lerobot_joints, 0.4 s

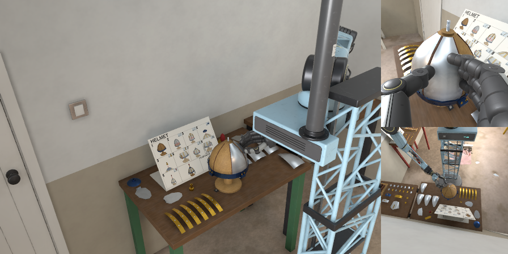R joints 64 86 18 117 -109 -44 72, 482 -36 240, 49 80 -34, 86 -51 4, 44, tips 0 -31 175, 30 13 174, 0 37 180, -30 43 178. Torso joints 859. Base. Camera -583 1009 1200, 73 -48 -49, -58 -81 -6
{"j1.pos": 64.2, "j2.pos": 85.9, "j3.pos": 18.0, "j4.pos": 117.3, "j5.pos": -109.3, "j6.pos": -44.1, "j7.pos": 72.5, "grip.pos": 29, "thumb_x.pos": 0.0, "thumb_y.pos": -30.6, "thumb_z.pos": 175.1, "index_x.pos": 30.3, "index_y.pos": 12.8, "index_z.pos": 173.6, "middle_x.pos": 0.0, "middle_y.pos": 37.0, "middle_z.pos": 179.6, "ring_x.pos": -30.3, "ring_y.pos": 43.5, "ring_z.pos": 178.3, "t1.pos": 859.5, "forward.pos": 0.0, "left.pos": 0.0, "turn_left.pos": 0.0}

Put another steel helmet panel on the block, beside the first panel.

{"j1.pos": 64.1, "j2.pos": 86.1, "j3.pos": 18.0, "j4.pos": 117.2, "j5.pos": -109.2, "j6.pos": -44.1, "j7.pos": 72.5, "grip.pos": 41, "thumb_x.pos": 0.0, "thumb_y.pos": -45.9, "thumb_z.pos": 176.1, "index_x.pos": 30.3, "index_y.pos": 41.6, "index_z.pos": 178.7, "middle_x.pos": 0.0, "middle_y.pos": 43.0, "middle_z.pos": 178.5, "ring_x.pos": -30.3, "ring_y.pos": 43.4, "ring_z.pos": 178.2, "t1.pos": 859.4, "forward.pos": 0.0, "left.pos": 0.0, "turn_left.pos": 0.0}
